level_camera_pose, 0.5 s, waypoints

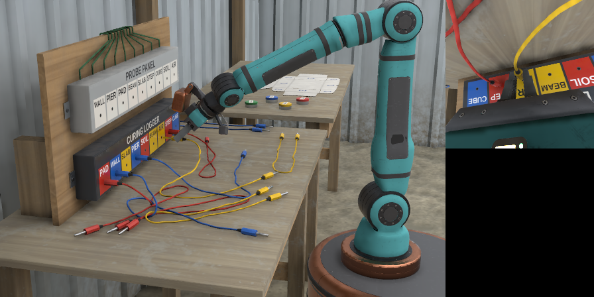R -142 561 1926, -68 71 20, -28 0 -96, 15. Camera 637, 0 30 95, 100 1 0
R465640731432571520472500404015

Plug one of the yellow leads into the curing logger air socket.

R461640732432571520472500404007
